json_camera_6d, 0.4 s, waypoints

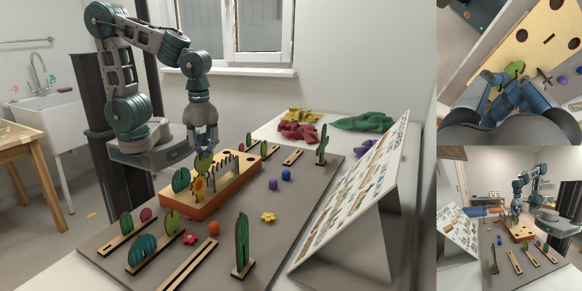R -45 19 834, 6 92 39, 82 18 -55, 2, tips 0 -10 158, -23 0 96, 0 10 159, 16 0 126. Base. Camera 477, -6 -92 -39
{"arm": {"position": [-0.045, 0.019, 0.834], "rotation": [0.574, -0.350, 0.740, 0.817, 0.183, -0.547], "gripper": 0.002, "thumb": [0.000, -0.010, 0.158], "index": [-0.023, 0.000, 0.096], "middle": [0.000, 0.010, 0.159], "ring": [0.016, 0.000, 0.126]}, "base": [0.000, 0.000, 0.000]}

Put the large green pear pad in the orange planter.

{"arm": {"position": [-0.046, 0.026, 0.838], "rotation": [0.574, -0.352, 0.739, 0.815, 0.158, -0.558], "gripper": 0.000, "thumb": [0.000, -0.005, 0.155], "index": [-0.023, 0.000, 0.099], "middle": [0.000, 0.003, 0.155], "ring": [0.020, 0.000, 0.121]}, "base": [0.000, 0.000, -0.001]}
